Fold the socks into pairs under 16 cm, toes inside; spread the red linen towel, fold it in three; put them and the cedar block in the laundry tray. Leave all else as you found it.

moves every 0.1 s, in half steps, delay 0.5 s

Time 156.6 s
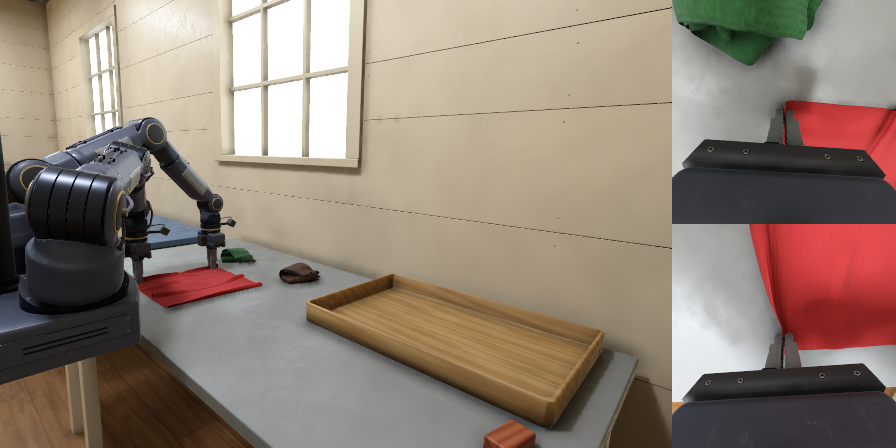C510 R350608546501600499572499430003e379514483 L394608589501600499572499430003e363495542

R571440428504500505500 L571442428510500512500e556468431
R580470422506500507500 L580470422515500517500
R580498420508500508500 L580496420517500518500
R571532428509500510500 L570532431518500520500
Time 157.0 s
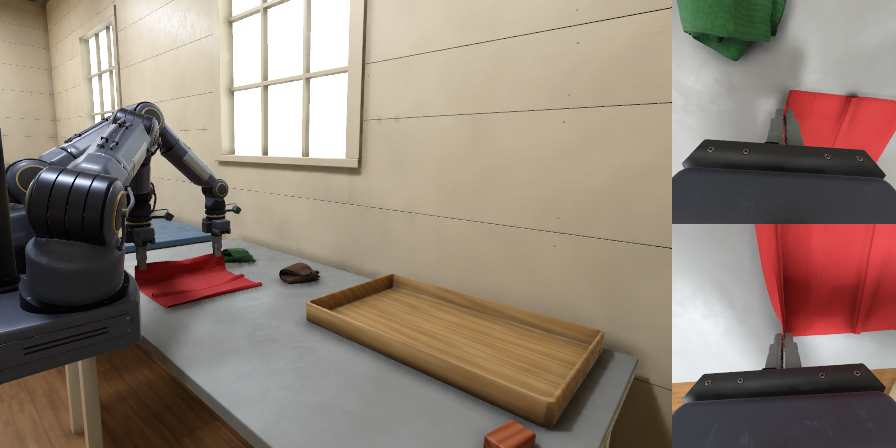C510 R357593539500600501572500430003e387493478 L402593582501600500572500430003e364483534

R562554437509500510500 L560554440520500519500
R553566446507500509500 L553566446520502519500
R550566449507500509500 L550566449517502516500
R542558457506500507500 L542558457514500515500
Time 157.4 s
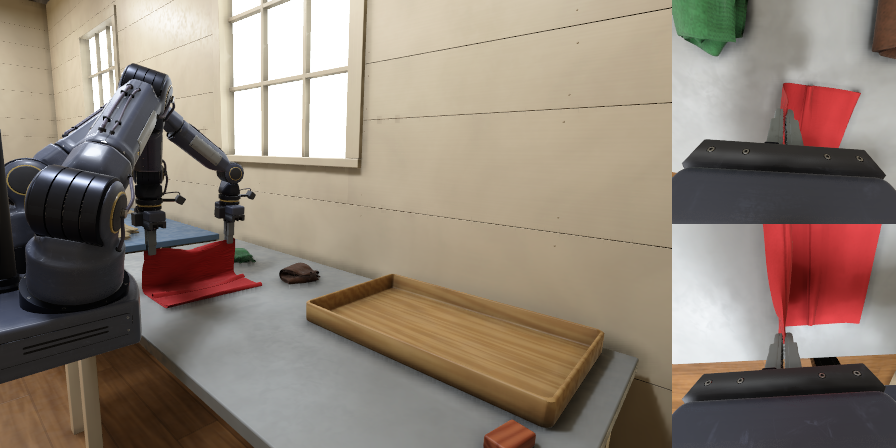C510 R372580524497600504572505430003e401473466 L416580567493599507572510431003e374475520

R530544467505500505500 L531544469511500511500e538558481
R521530478505500503500 L521530478508500506500e520540497
R512518484502500501527 L512518484505500505527e509528504
R509506489 L509506487
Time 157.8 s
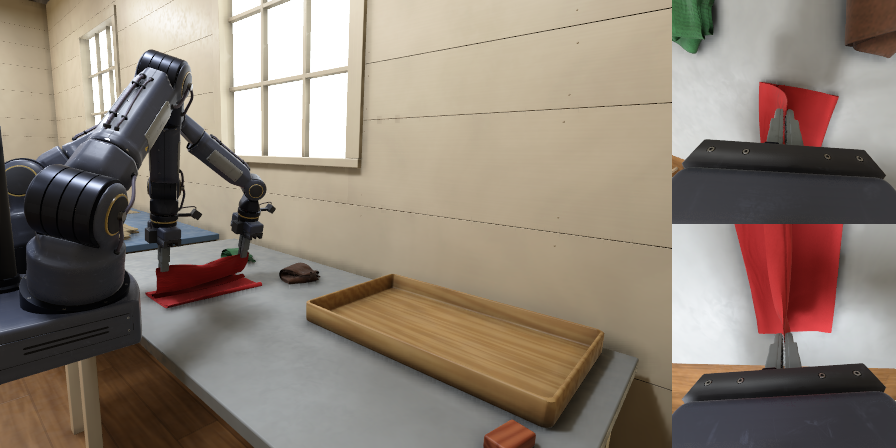C510 R386590511490599510571514431003e413470462 L430589555479596520568529433003e392485506

R508498490500500500500 L508498490
hold
R501498498
hold
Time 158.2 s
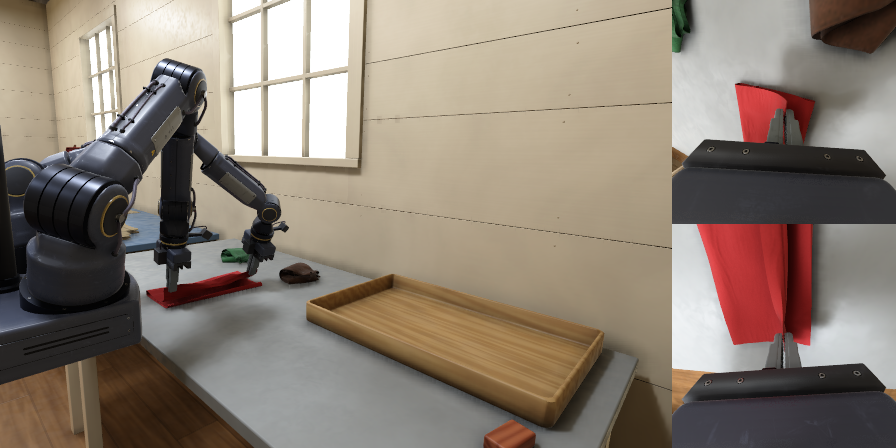C510 R393600504485598514570520432002e419473464 L437600548470591528565541436003e401497501

hold
L499498498
hold
hold
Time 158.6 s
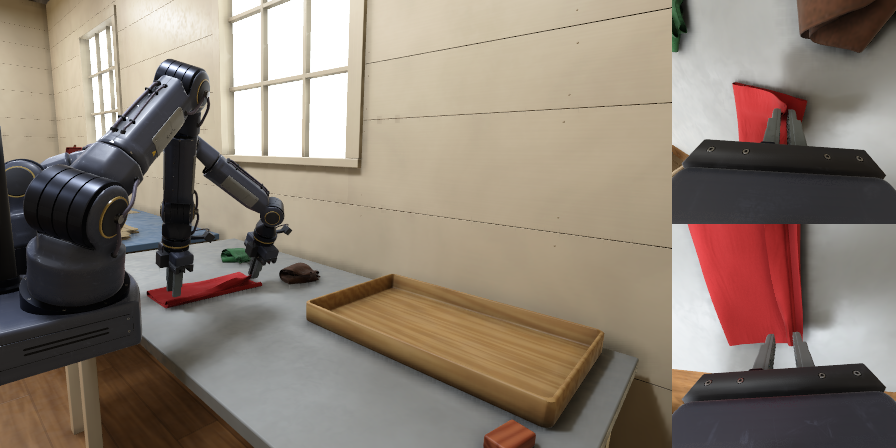C510 R395600502485598514570521432030e420473463 L439600546469591529565542437016e402498500

hold
hold
hold
L496498501
